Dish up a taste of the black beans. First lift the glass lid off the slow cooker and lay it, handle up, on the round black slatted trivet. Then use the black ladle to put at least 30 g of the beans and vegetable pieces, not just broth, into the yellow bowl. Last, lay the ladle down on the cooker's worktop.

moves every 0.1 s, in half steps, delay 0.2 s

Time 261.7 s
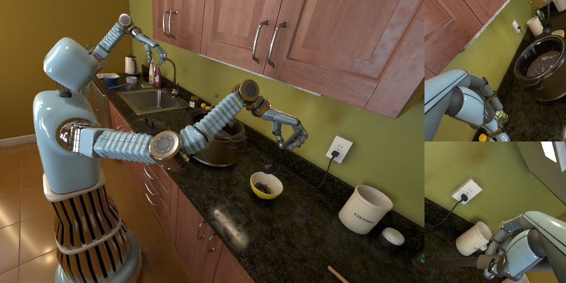C531 R574581395513597481599488505011t517574626i525605627m506598625r489596622l473600606e478579364 L417557558500600500401500511045t516442627i525380627m506379627r489379623l473376606e339564535

R493522459533520505500
R492524462532520508500
R491524465532518508500
R487526466531518506500
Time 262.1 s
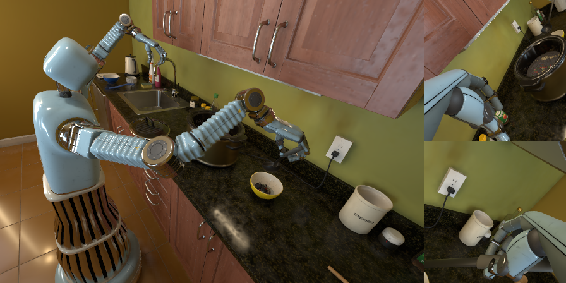C531 R574585386507600505599493488011t517574626i525605627m506598625r489596622l473600606e475580357 L417557557500600500401500511045t516442627i525380627m506379627r489379623l473376606e339564535

R486528469531518506500
R485530471532520508500
R483532477532518508500
R485532480528516505500
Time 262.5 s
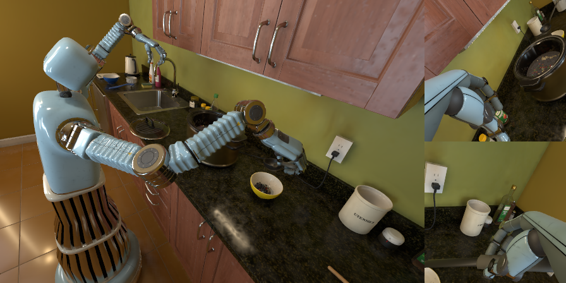C531 R571591380504596529596503474011t517574626i525605627m506598625r489596622l473600606e471582349 L417557557500600500401500511045t516442627i525380627m506379627r489379623l473376606e339564535

R487524486521514504500
R490514491515510504500
R495506498508504503500
hold
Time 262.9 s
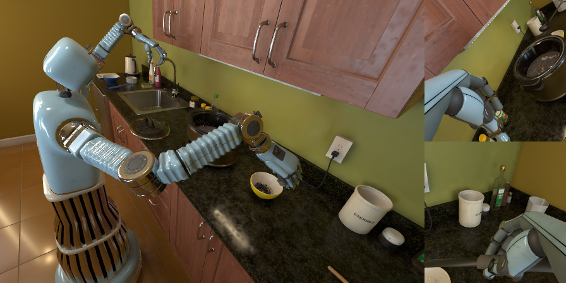C531 R568598377505588548592514463011t517574626i525605627m506598624r489596622l473600606e466582341 L417557557500600500401500511045t516442627i525380627m506379627r489379623l473376606e339564535

hold
hold
hold
hold
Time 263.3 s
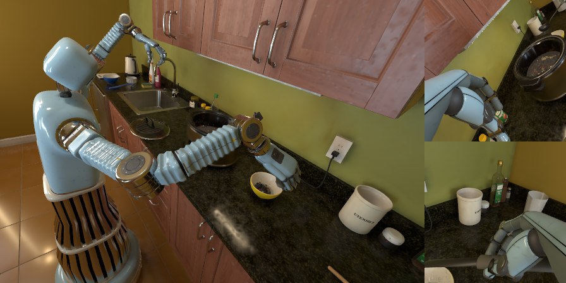C531 R568599377505586551591517462011t517574626i525605627m506598624r489596622l473600606e465582340 L417557557500600500401500511045t516442627i525380627m506379627r489379623l473376606e339564535

hold
hold
Rt502512496m500498499r500501500l501499499
hold
